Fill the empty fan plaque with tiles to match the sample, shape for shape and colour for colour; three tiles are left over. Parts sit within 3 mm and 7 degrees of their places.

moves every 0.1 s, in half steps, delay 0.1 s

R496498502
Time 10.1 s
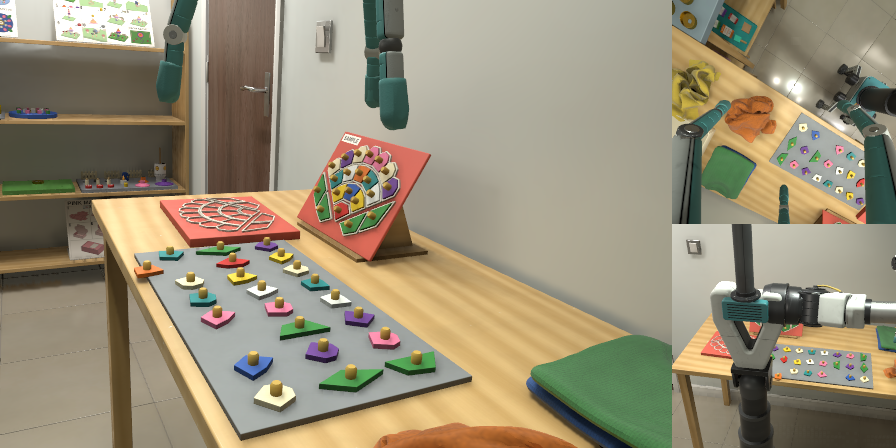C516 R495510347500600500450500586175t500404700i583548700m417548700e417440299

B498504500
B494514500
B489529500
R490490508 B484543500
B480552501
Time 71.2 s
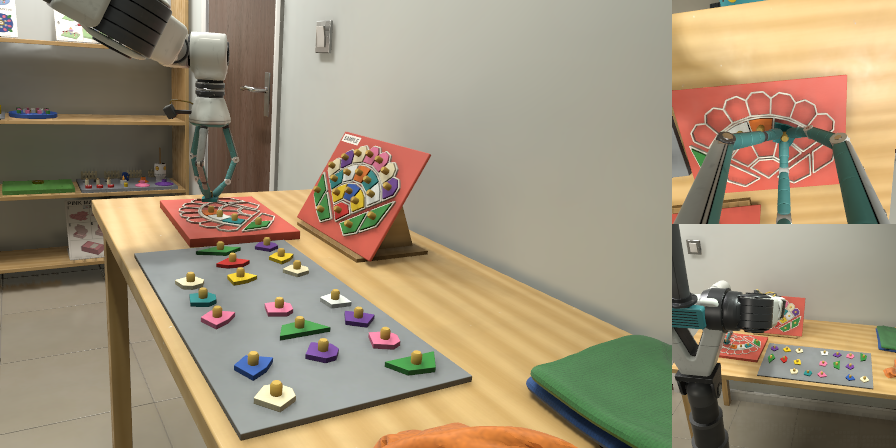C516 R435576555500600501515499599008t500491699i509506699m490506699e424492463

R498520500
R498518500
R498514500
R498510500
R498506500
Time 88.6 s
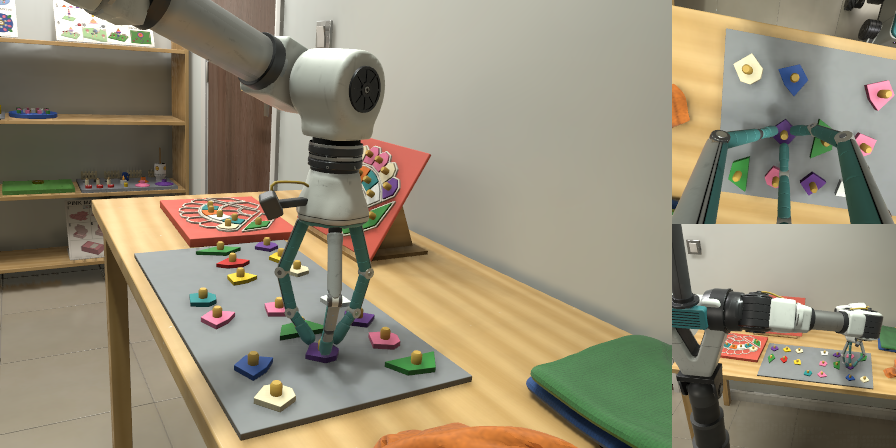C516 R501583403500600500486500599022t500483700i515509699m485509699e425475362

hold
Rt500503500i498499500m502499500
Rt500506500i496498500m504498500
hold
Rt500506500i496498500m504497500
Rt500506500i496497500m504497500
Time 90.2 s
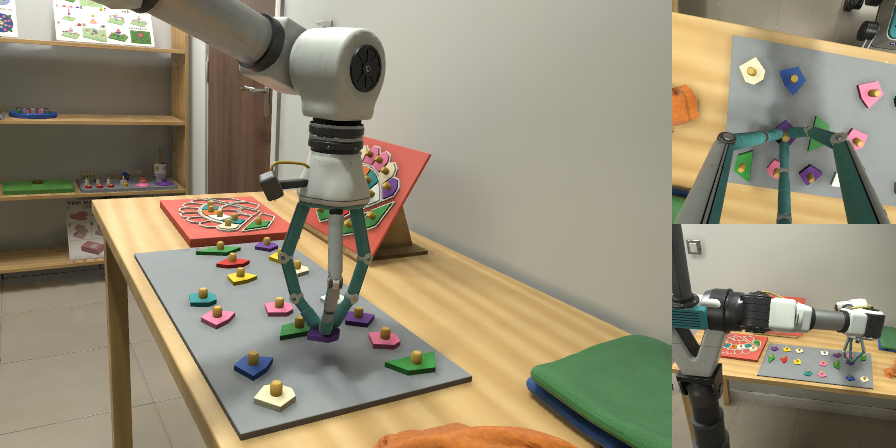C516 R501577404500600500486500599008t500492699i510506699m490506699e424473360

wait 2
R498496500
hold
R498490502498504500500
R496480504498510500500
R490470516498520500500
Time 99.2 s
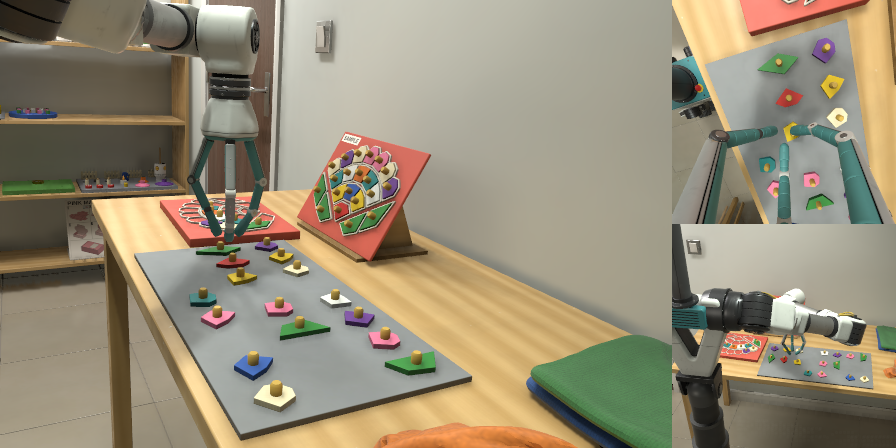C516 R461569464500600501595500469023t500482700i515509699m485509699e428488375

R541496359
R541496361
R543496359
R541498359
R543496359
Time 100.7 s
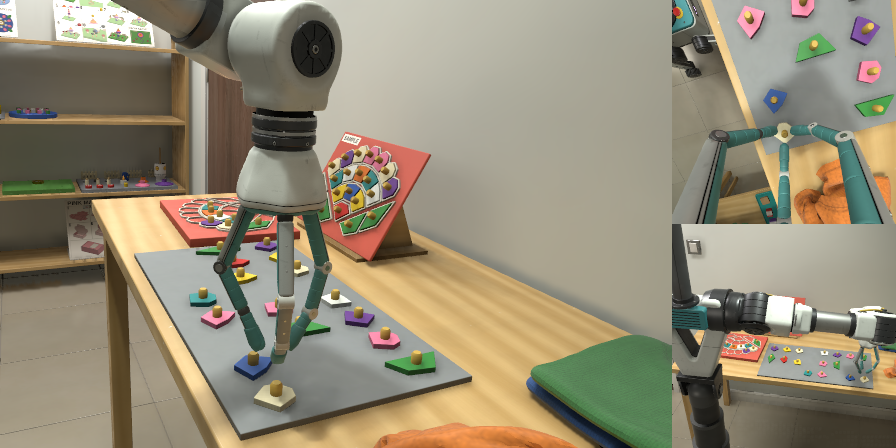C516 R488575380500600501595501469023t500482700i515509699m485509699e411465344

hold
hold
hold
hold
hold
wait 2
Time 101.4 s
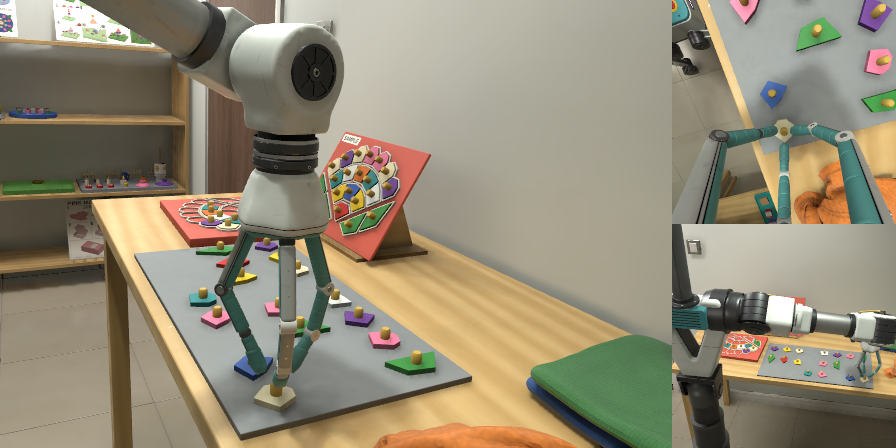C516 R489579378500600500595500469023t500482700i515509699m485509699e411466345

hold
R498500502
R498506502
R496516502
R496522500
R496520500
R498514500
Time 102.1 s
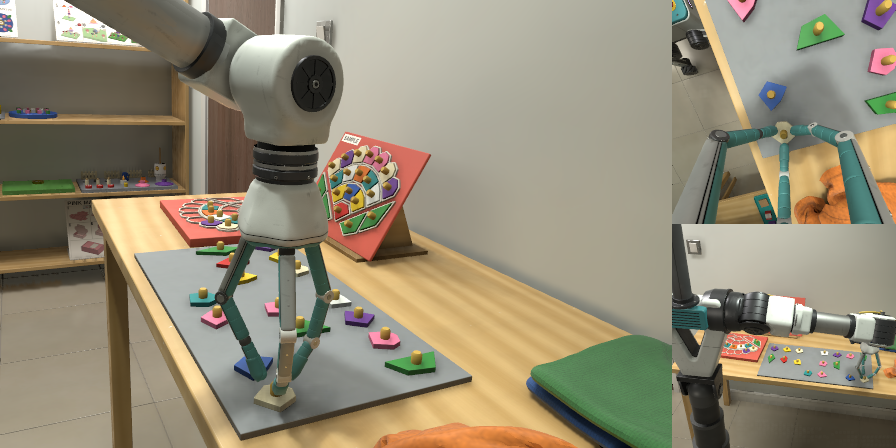C516 R489581379500600501595500469023t500482700i515509699m485509699e412468346

hold
R496502502
hold
Rt500503500i498499500m502498500
Rt500505500i496498500m504497500
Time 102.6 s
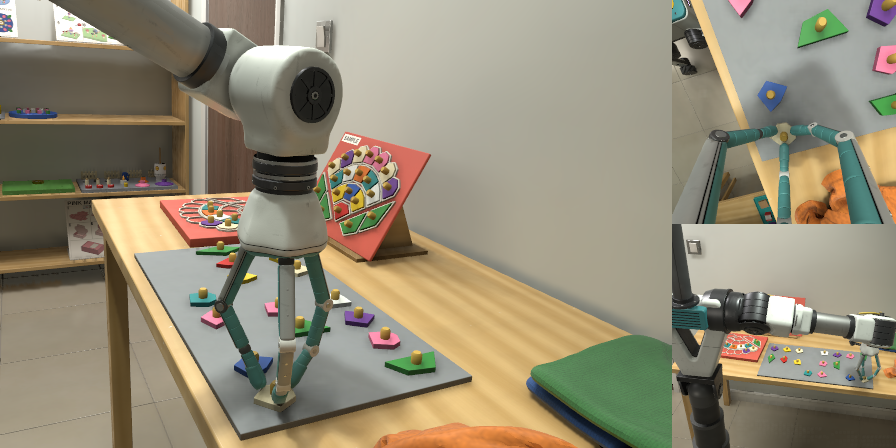C516 R489583379500600500595500469023t500482700i515509699m485509699e412469346

R498496500t500505500
Rt500505500i496498500m504498500
Rt500505500i496498500m504498500
Rt500505500i496498500m504498500
Rt500501499i499499499m501499499
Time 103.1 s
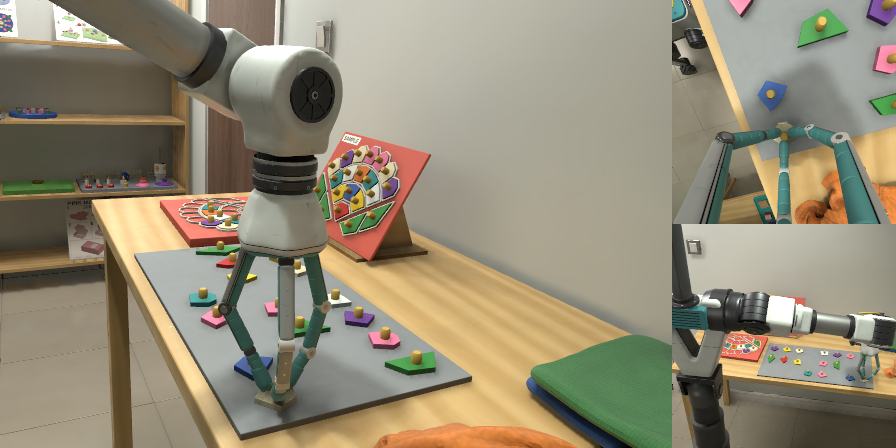C516 R489583379500600500595500469011t500489700i511506700m490506700e412469346

R498490502t500505498i493496497m507496497
R498482502t500509496i488493495m512493495
R496468502t500511496i486492494m514492494
R496458500
R496462500
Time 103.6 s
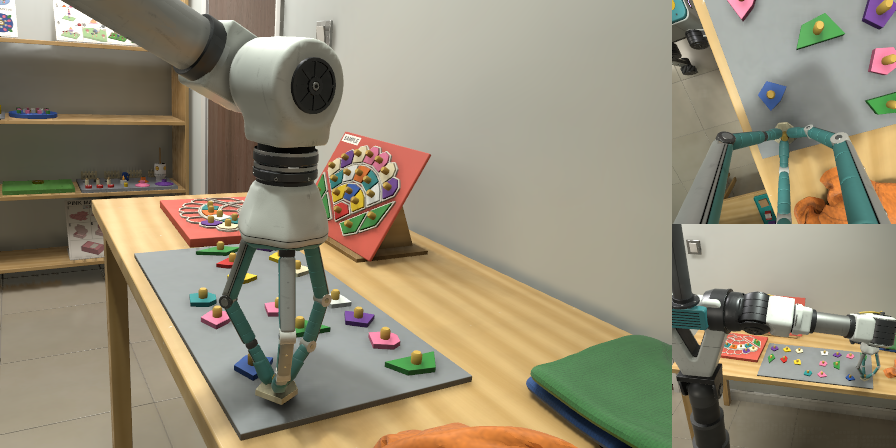C516 R489581379500600501595500469008t500491699i509506699m491506699e412468346

R498470500
hold
hold
R496494500
hold
hold
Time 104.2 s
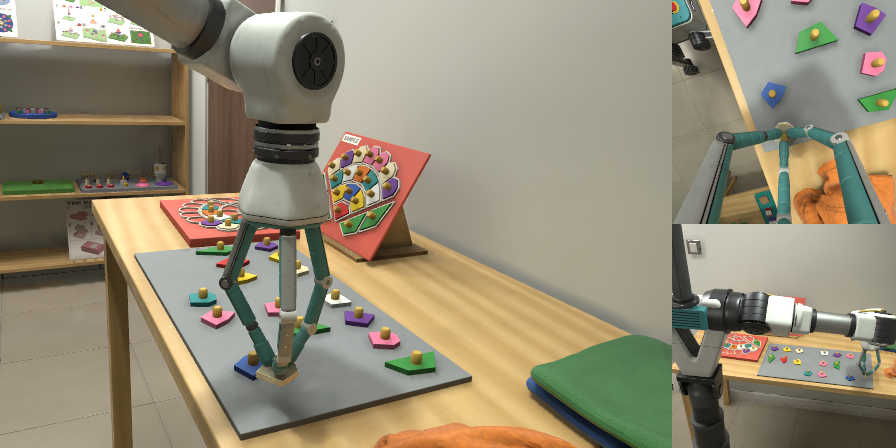C516 R489576379500600500595500469008t500491699i509506699m491505699e411466345

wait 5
R496488500498494500500
R496478504498486500500
R490466522498472500500
R483462542498462500500
R473466567500454500500
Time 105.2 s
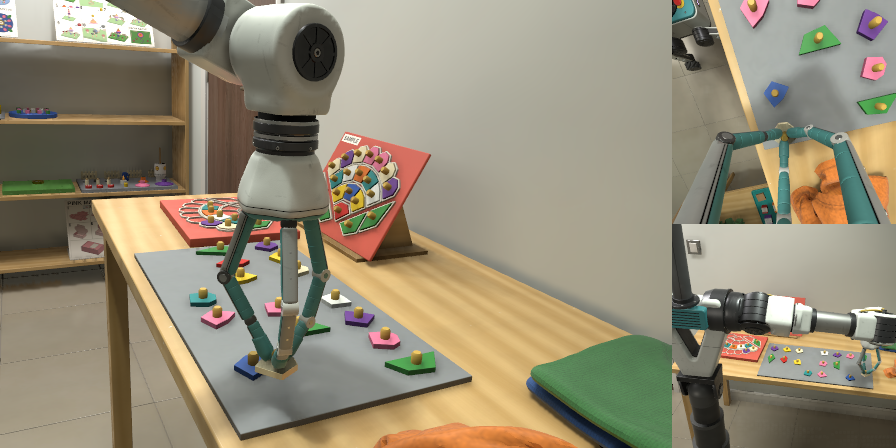C516 R489574379500600500597500475008t500491699i509506699m491505699e411465344

R468474583500450500500e506500506
R464482595500450500500e512504512
R462488599500450500500
R462492601500450500500
R462496601500450500500
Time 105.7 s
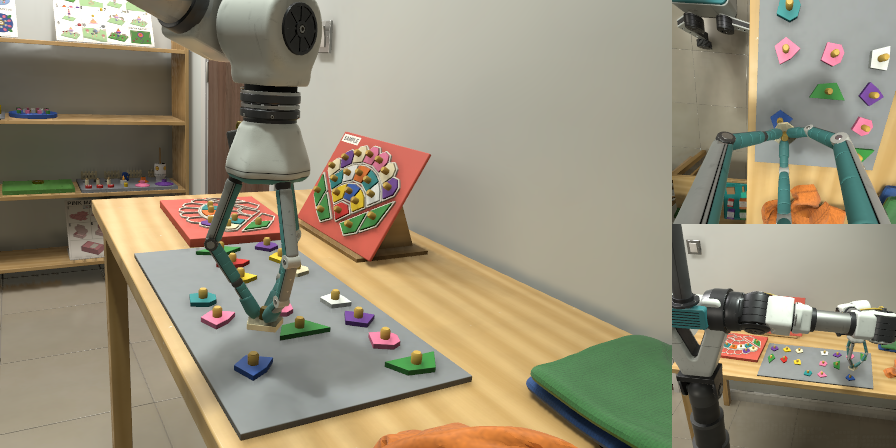C516 R483569395500600499600500509008t500491699i509506699m491505699e412464345

R462496601500448500500
R462498601500450500500
R462498601502450500500
R464498601502450500500
R462496601500450500500
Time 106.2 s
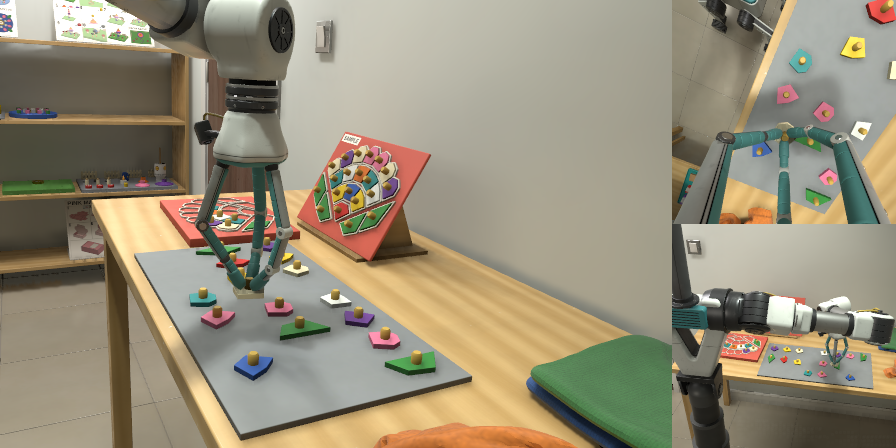C516 R476569415501600499590500543008t500491699i509506699m491505699e416470350

R462496601500448500500
R462496601500450500500
R462498599500450500500
R462498599500450500500e531530551
R462498601500450500500
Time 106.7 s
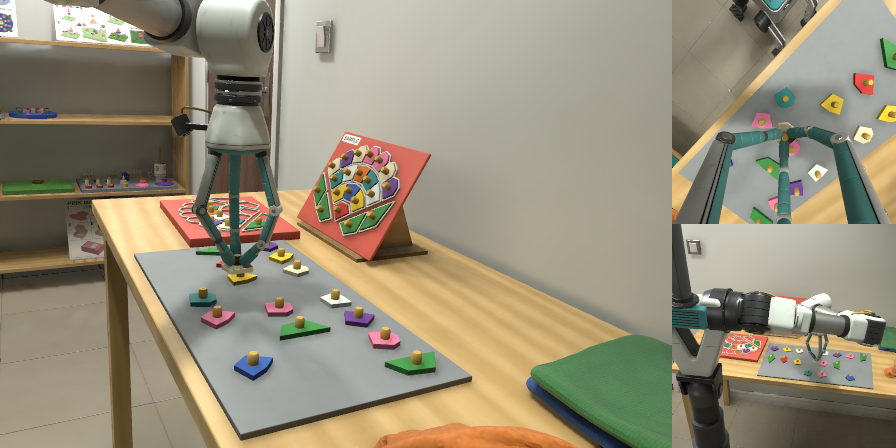C516 R470569433501600500572500569008t500491699i509506699m491505699e421477359

R464496601500450500500
R462496601500450500500t500509497i487493495m514493494
R462496599500450500500
R462498599500450500500
R462498599500450500500
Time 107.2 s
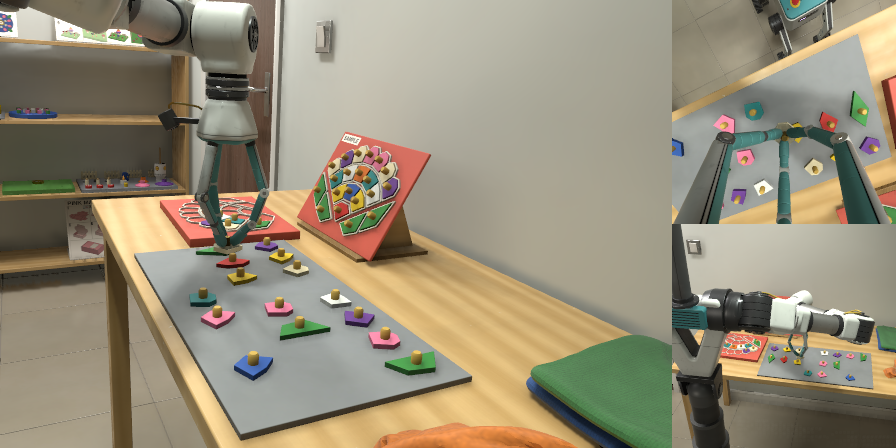C516 R462569455500600500541500591008t500491699i509506699m491505699e428484371

R464498601500450500500
R462498601500450500500
R462498601500448500500e524516578
R462496601500450498500e522512580
R462496599500450498500
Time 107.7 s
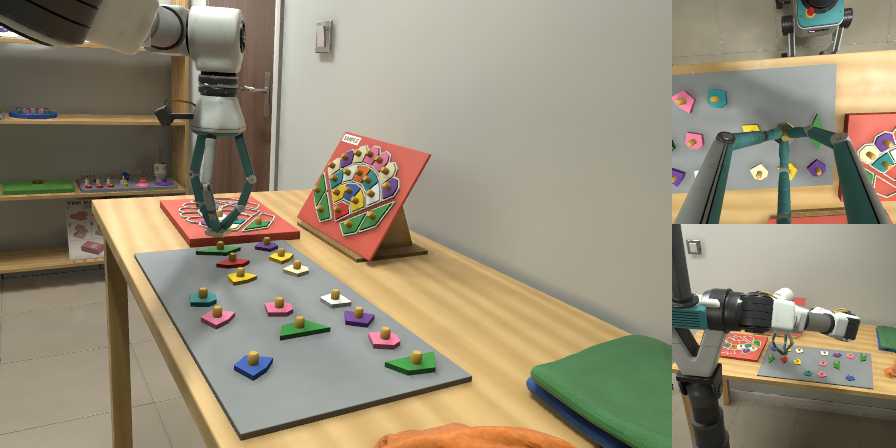C516 R454569476500600500506500600008t500491699i509506699m491505699e433489387

R462496601502450500500
R462498599502450500500
R464498601502450500500
R462498599500450500500
R462498601500450500500
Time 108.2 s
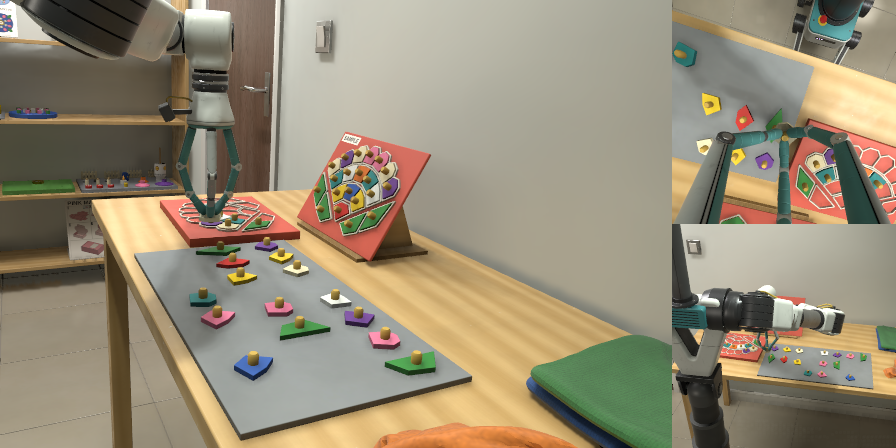C516 R447569496500600501471499596008t500491699i509506699m491505699e436492404

R462498601500450498500
R462500601500450498500
R462500599502450498500
R464504599500452500500
R464510595500456500500
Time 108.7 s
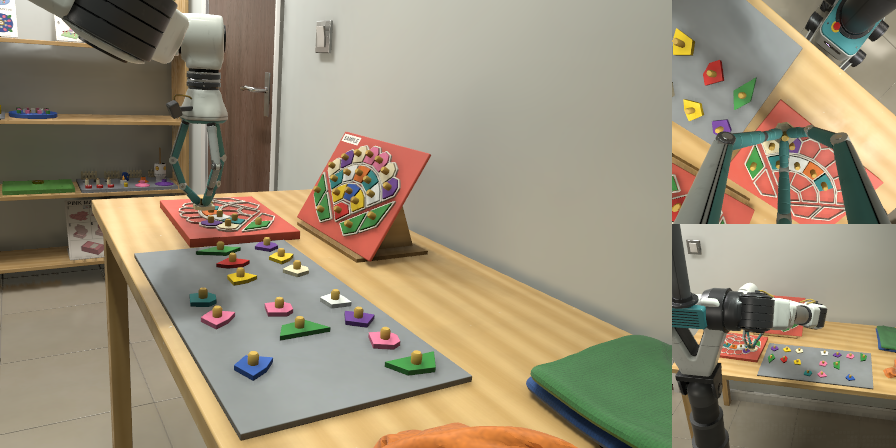C516 R440569516500600500440500580008t500491699i509506699m491505699e436492424

R470518583500466500500
R475526563502476498500
R485526538
R490522518e494504516
hold
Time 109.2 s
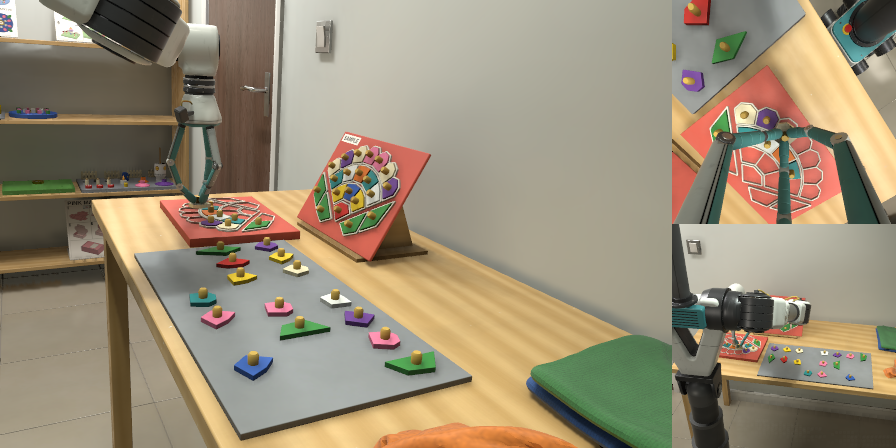C516 R435573531500600501423500564008t500491699i509506699m491505699e433493439

hold
R498500500
R498500500500500500500
hold
hold
R496502500
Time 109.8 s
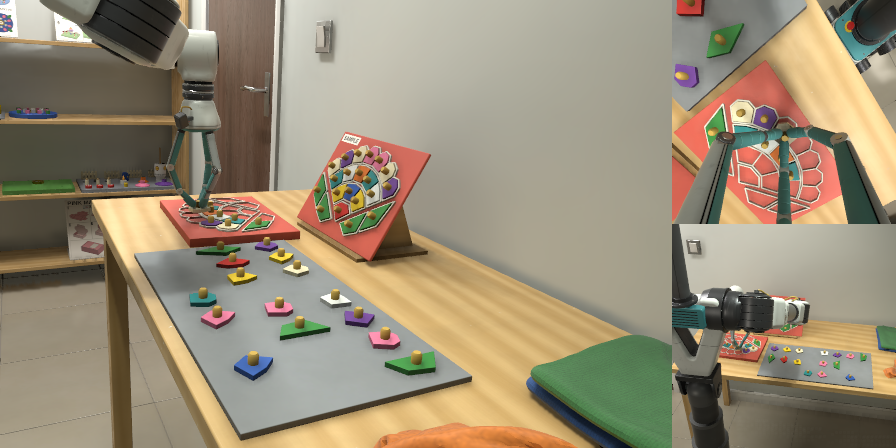C516 R435575532500600501423500563008t500491699i509506699m491505699e433493440

R496508500
R496514498
R496520500
R496520500
R496518500
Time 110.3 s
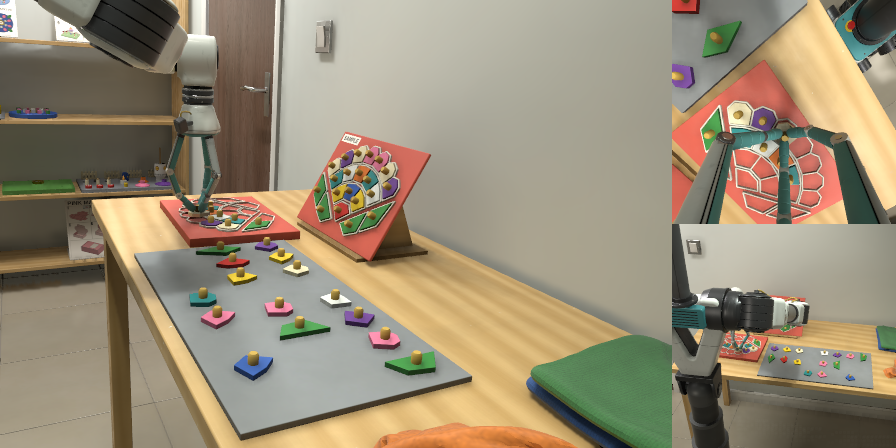C516 R434578532500600501423500563008t500491699i509506699m491505699e433494440

R496512500
R498510500
R498506502
R498504502
hold
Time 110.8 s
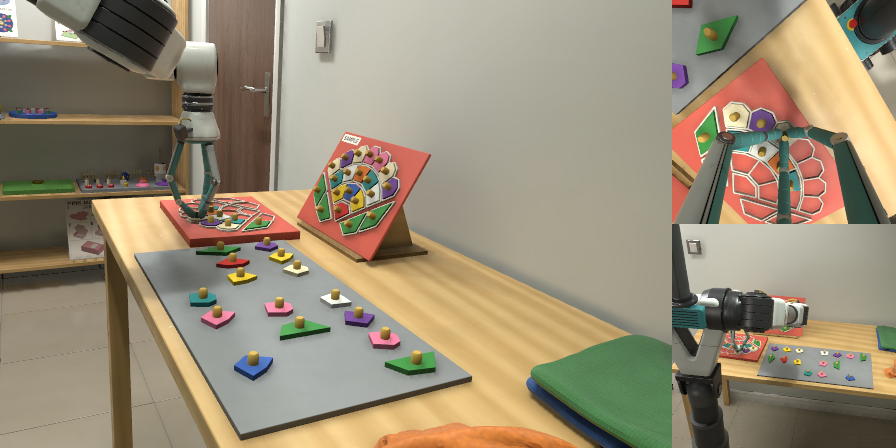C516 R434581532500600501423500563008t500491699i509506699m491505699e432496440

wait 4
R498500500
hold
hold
Rt500504499i493496498m507497498
Rt500499500i500500501m500500501
Ri501500500m499500500
Rt500498500i501501500m499501500
Ri502501499m498501499
Rt500497500i503502500m498502500
Rt500494500i505503500m495503500
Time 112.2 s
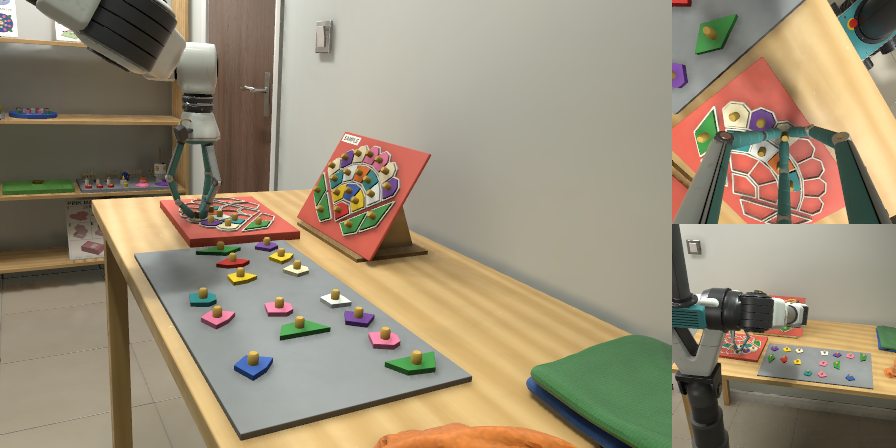C516 R434581532500600501423500563012t500489699i511506699m489506699e432496440

Rt500493501i505503501
Rt500494501i505503501
Ri504502501m497501501
R496492500498498500500t500500499
R498480500498496502500t500501500
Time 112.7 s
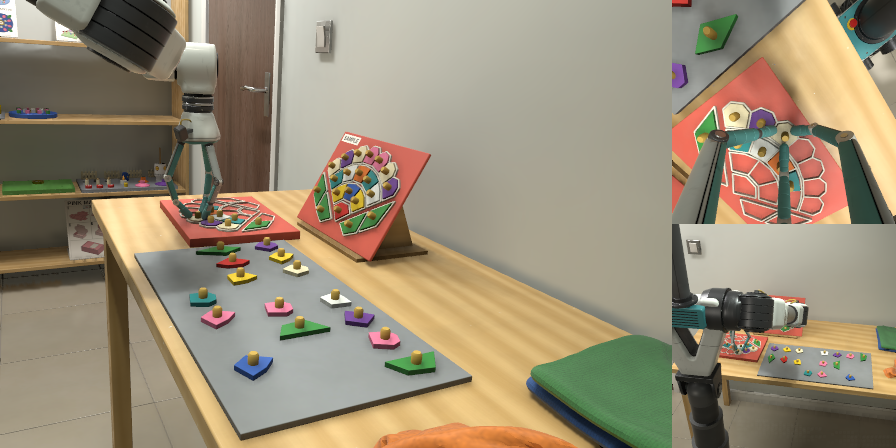C516 R434581532500600501423500563024t500481700i516509699m484509699e432496440

R502462490498492502500i502501501m499500500
R511444474498488500500i498499500m501499500
R525440445498484500500
R540446415500484500500
R552462395500482500500m501500500
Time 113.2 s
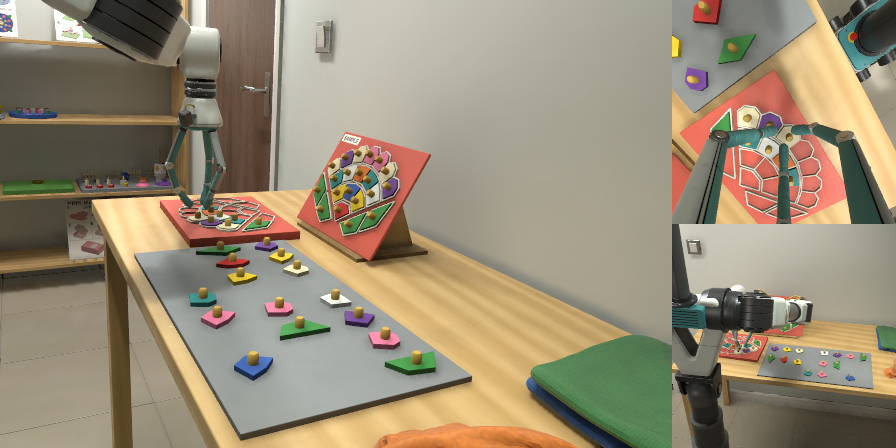C516 R437573527500600500418500558024t500482700i516509700m484509700e434492437

R558478381500482500500
R560488377498482500500
R562494377498482500500e512470386
R560496377498482500500
R560496377500482500500
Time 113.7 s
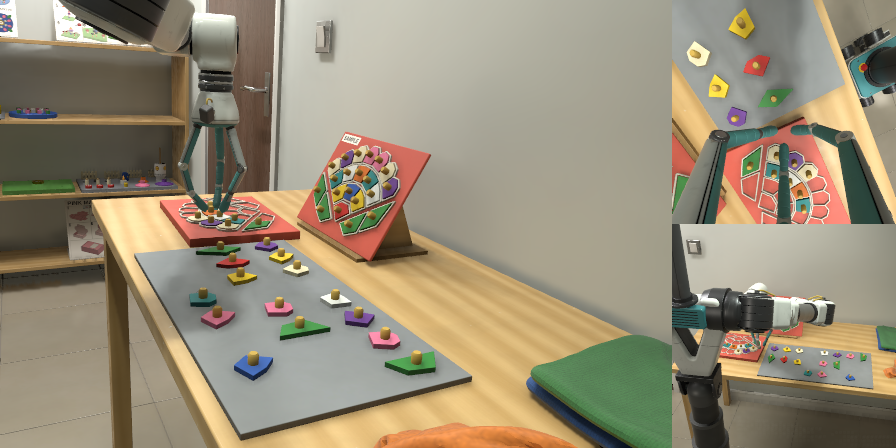C516 R449569503500600500412500547023t500482700i516509700m485509700e439487414

R559498375500482500500
R559498375500482500500
R561498375498484500500
R560496377498484500500
R560496377498482500500
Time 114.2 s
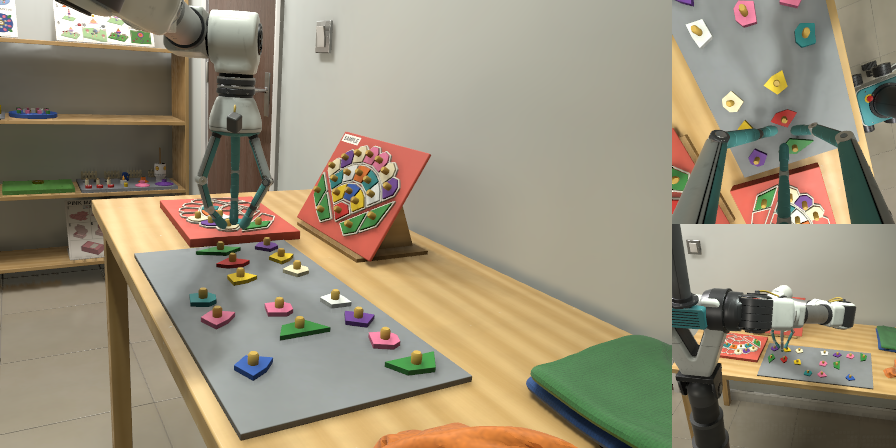C516 R462569477500600500407500536023t500482700i516509700m485509700e438482392

R560496377500482500500
R560498377500482500500e474466421
R559500375500482500500e474466427
R559506375500482500500
R560512377500484500500
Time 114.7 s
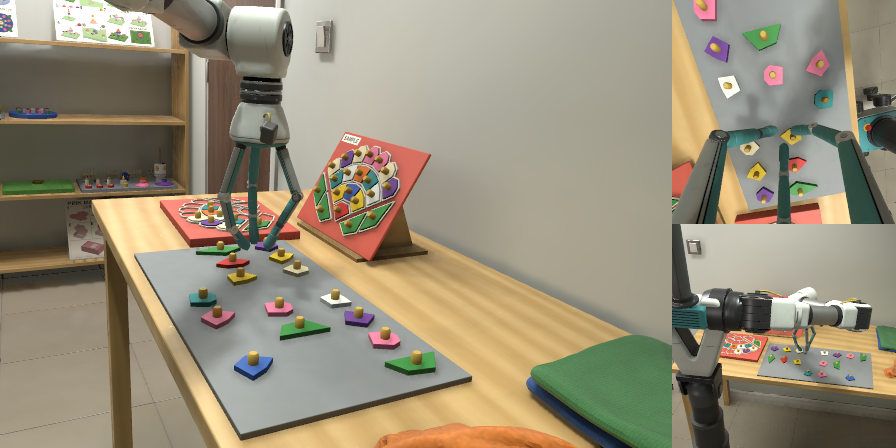C516 R473569455500600500403500525023t500482700i516509700m485509700e433475375

R554524391500486498500
R542538415
R525544443498494498500
R511538472
R504524490
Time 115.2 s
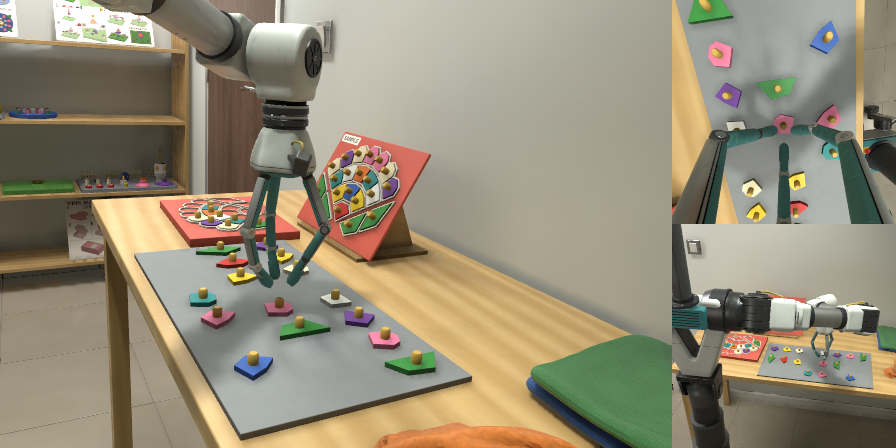C516 R484576434500600500401500516023t500482700i516509700m485509700e429473367

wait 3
R496498500
hold
hold
R498502500502500500500
R498508502
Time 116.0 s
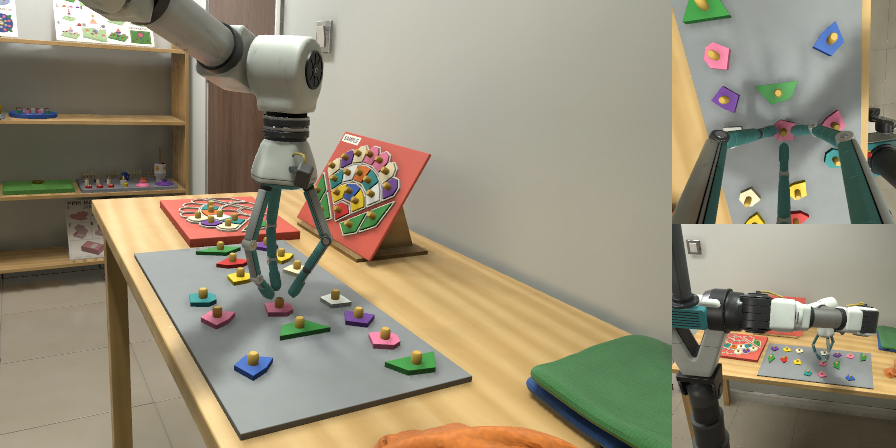C516 R485579433500600499401500516023t500482700i516509700m485509700e428474367

R498516502
R496520502
R496520502
R496514500
hold
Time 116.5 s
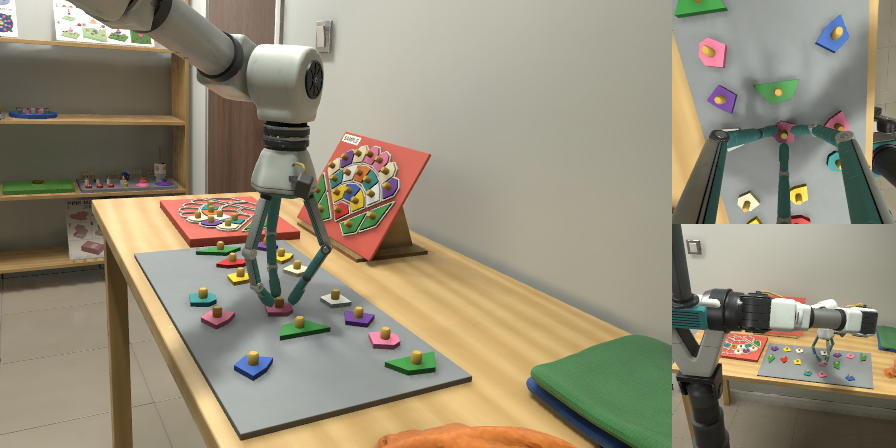C516 R485582433500600500401500516023t500482700i516509700m485509700e428476368

hold
hold
Rt500506500i495497500m505497500
hold
Rt500506500
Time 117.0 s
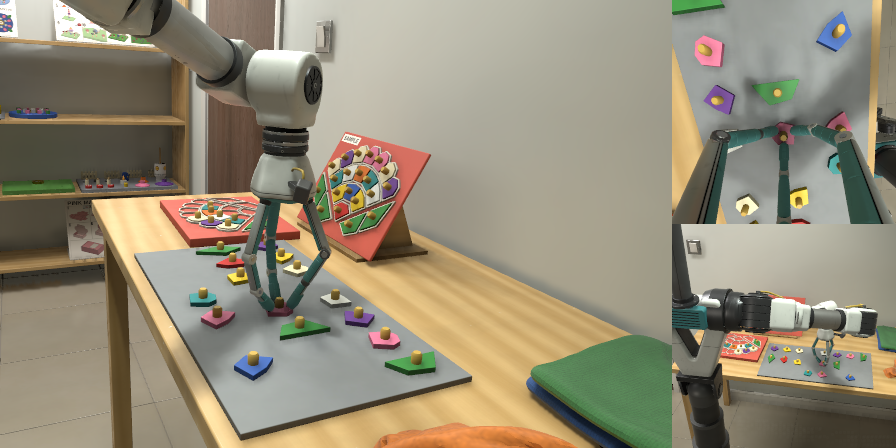C516 R485583433500600500401500516018t500485700i514508700m487508700e428476368

Rt500506500i495497500m505497500
Rt500506500m505497500
Rt500501500i495497500m501500500
R496496502t500505497i495497497m505496497
R496488502t500509496i490494495m511493495
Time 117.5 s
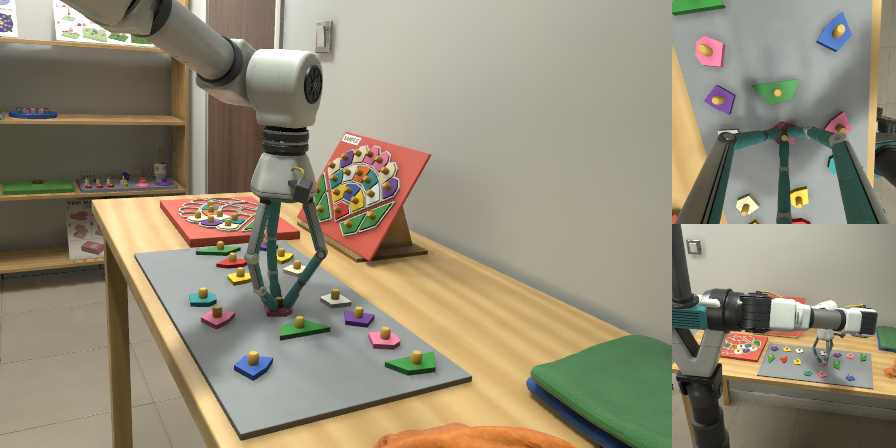C516 R485583433500600500401500516010t500489701i510506701m490506700e428476368

R498476502t500513495i486492493m516491493
R498462500m515491494
R498460500
R498466500t500511496
R498478502
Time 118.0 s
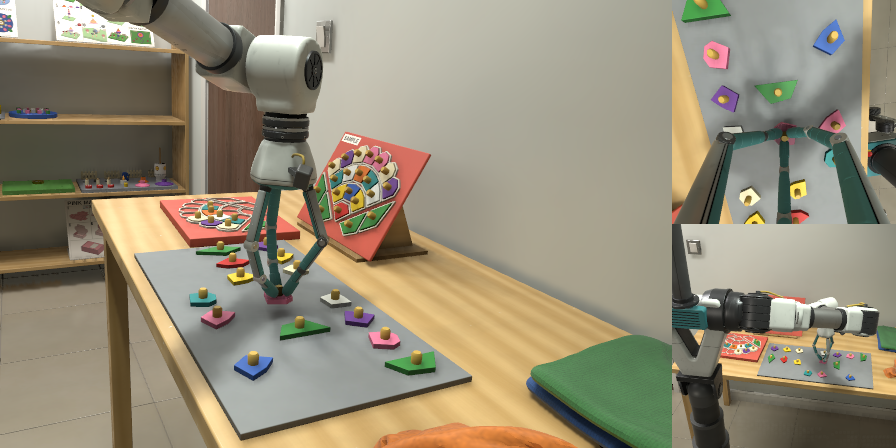C516 R485578433500600500401500516008t500491699i509506699m491506700e428475367

R498486502
hold
hold
hold
hold
R496490500500508500500
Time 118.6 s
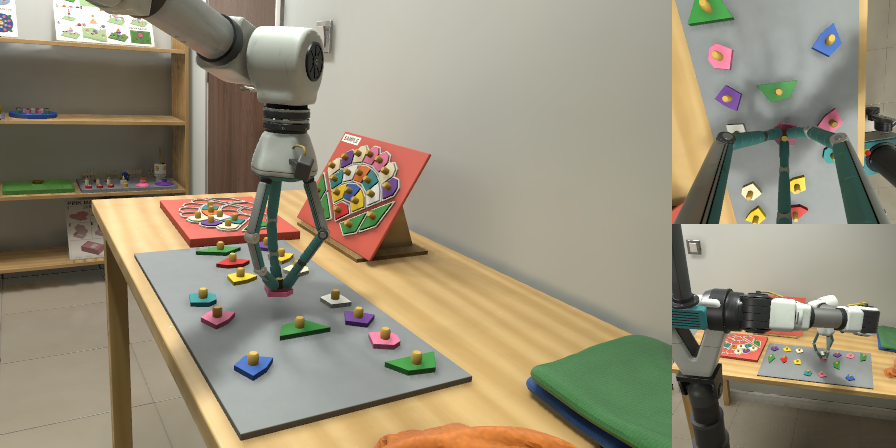C516 R485576433500600500401500516008t500491699i509506699m491506700e428474366

R496482502500516500500
R492472510500528500500
R486468522500538500500e504488502
R479468538500546500500
R471472553500550500500
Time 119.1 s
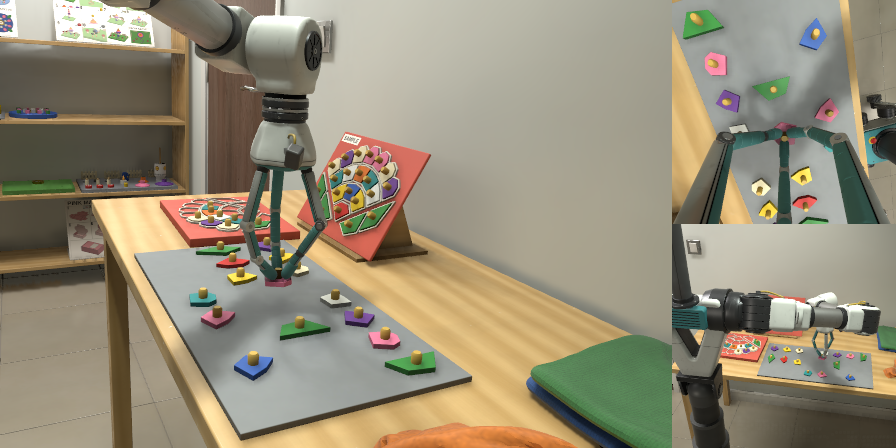C516 R484573435500600500405500531008t500491699i509506699m491506700e428473366

R467478563500552500500
R463484567500552500500
R463488567500550502500
R463492567500550502500
R463494567500550500500
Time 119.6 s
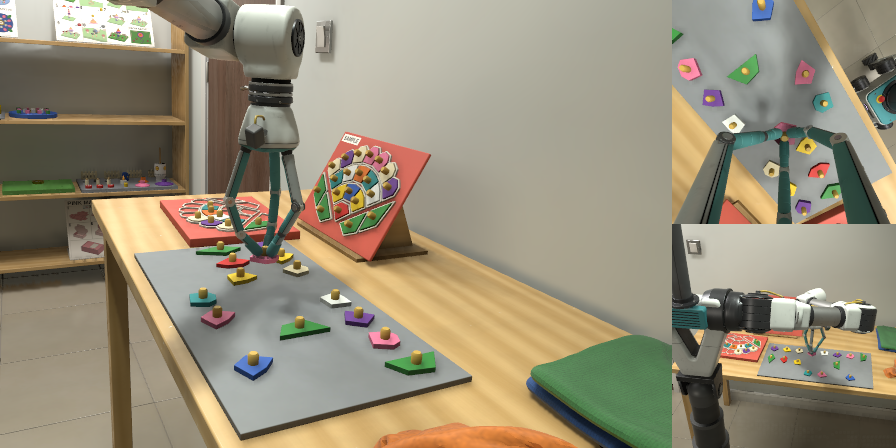C516 R477569447500600500422500563008t500491699i509505699m491506700e430474370

R463496567500552500500m514490493
R463496567500552500500
R463496567500552500500
R463498567500550500500
R463498567500550500500
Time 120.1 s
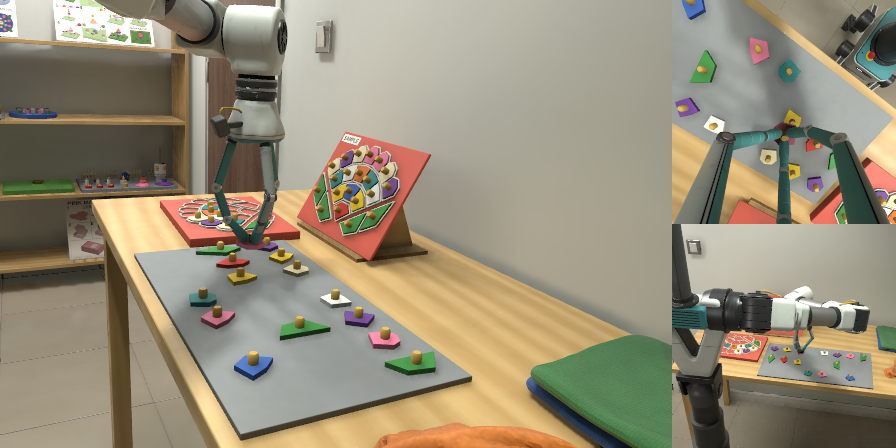C516 R471569461500600500449500586008t500491699i509505699m491506699e433478377

R463498567500550500500
R463496569500552500500e511516542
R463498569500552500500
R465496567500552500500
R463498567500550500500
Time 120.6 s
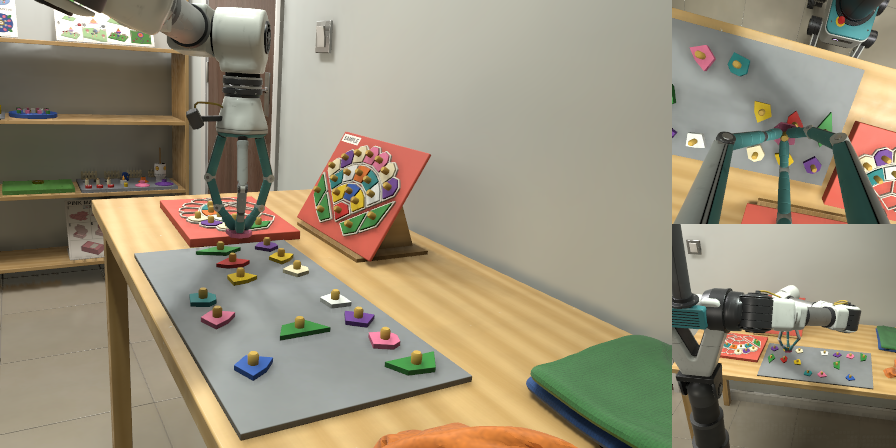C516 R464569474500600500483500598008t500491699i509505699m491506699e435482387

R463498567500550500500
R463498567500550500500
R463498567500552498500
R463498567500552498500
R463498567500552500500
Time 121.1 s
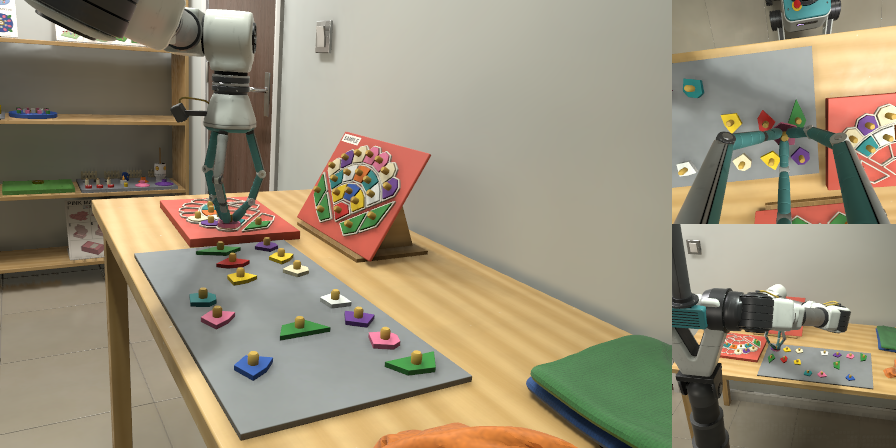C516 R457569487500600500518500598008t500491699i509505699m491506699e437487397

R465496567500550500500
R463496567500550500500
R463498567500550500500e497518556
R463498567500550498500
R465498567502552498500
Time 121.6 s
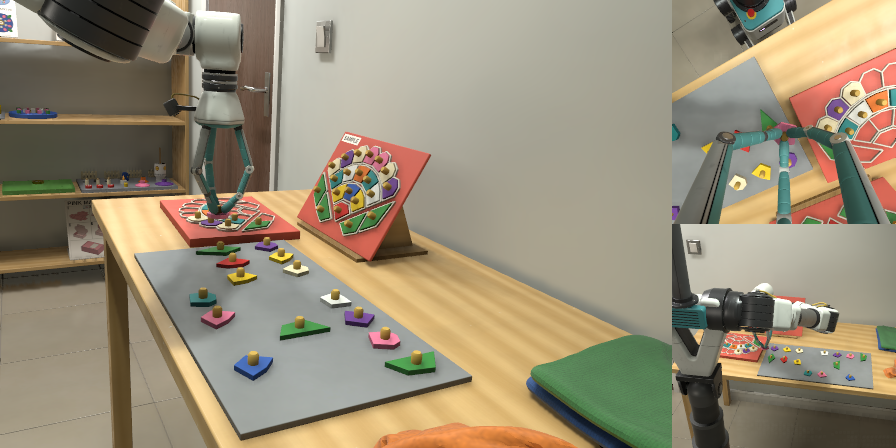C516 R450569500500600500548500587008t500491699i509505699m491506699e436492409

R463498567502552498500
R463498567502552500500
R463496567500550500500
R463498567500550500500
R463498567500550500500
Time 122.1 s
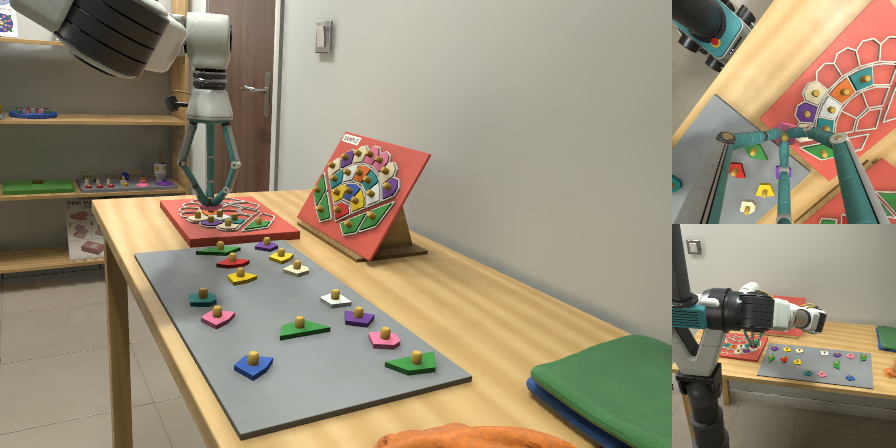C516 R443569514500600500579500562008t500491699i509505699m491506699e434497422

R463498567500550500500
R465496567500552500500
R463496567500552498500e481512564
R463498567500552498500
R463500567500550498500
